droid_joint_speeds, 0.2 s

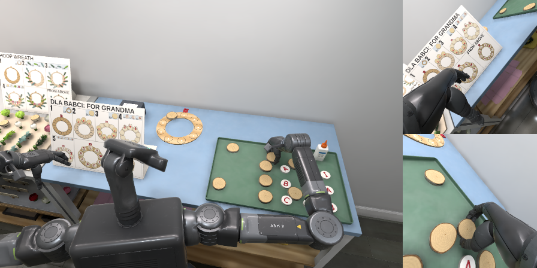R joints 101 105 -73 102 97 -64 -5, 430 -553 19, 0 0 -100, 100 5 0, 50, tips 15 13 125, 24 78 125, 7 78 126, -10 40 59, -21 40 54. L joints 105 96 -42 130 120 -85 6, 339 308 146, 3 -3 -100, -79 61 -4, 96, tips 15 12 123, 21 -106 124, 4 -106 125, -13 -107 122, -28 -104 102. Torso joints 107. Base. Camera -246 -168 880, 70 -7 -71, -11 -99 -1

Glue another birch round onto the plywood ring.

[0.04, -0.04, 0.15, -0.05, 0.01, -0.19, 0.01, 0.63, 0.000, 0.000, 0.000, 0.000, 0.000, 0.000, 0.000, 0.000, 0.000, 0.000, 0.004, -0.008, -0.002, 0.004, -0.006, 0.00, 0.00, 0.00, 0.00, 0.00, 0.00, 0.00, 0.00, 0.000, 0.000, 0.000, 0.000, 0.000, 0.000, 0.000, 0.000, 0.000, 0.000, 0.000, 0.000, 0.000, 0.000, 0.000, 0.000, 0.000, 0.000, 0.00]
